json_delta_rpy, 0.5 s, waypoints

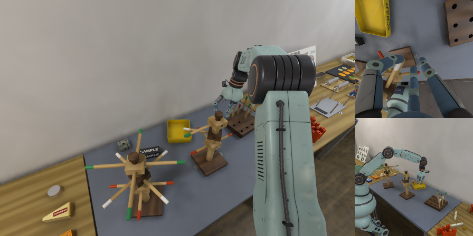R 472 -325 203, -2 17 -98, -72 -69 -10, 30, tips 0 -33 147, 14 13 156, -15 8 156. Base. Head -29 42. Camera 46 170 730, 65 -35 -67, -48 -88 0

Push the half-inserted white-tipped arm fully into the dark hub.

{"arm": {"position": {"x": -11.1, "y": 9.8, "z": 3.9}, "rotation": {"roll": 0.1, "pitch": 0.0, "yaw": -0.3}, "thumb": {"thumb_x": 0.0, "thumb_y": 0.6, "thumb_z": 0.1}, "index": {"index_x": -0.2, "index_y": -0.3, "index_z": 0.0}, "middle": {"middle_x": 0.4, "middle_y": -0.2, "middle_z": -0.2}}, "base": {"forward": 0.1, "left": -0.1, "turn_left": 0.0}, "head": {"pan": 0.2, "tilt": 0.0}}
